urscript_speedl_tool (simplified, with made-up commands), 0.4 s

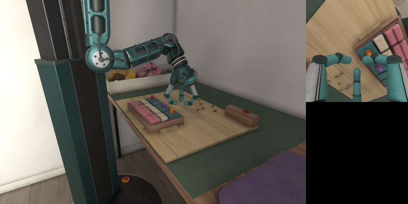R 109 276 653, -1 100 0, -76 -1 65, 30, tips 0 -24 136, 20 12 136, -20 12 136. Base. Camera 374, -1 37 93, 100 2 0

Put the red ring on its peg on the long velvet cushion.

speedl(in_tool([-0.173, -0.207, -0.002, 0.01, 0.01, -0.29]), a=5)
rq_move(202)
set_thumb([0.000, 0.000, 0.000])
set_index([0.000, 0.000, 0.000])
set_middle([0.000, 0.000, 0.000])
set_base([0.000, 0.000, 0.000])
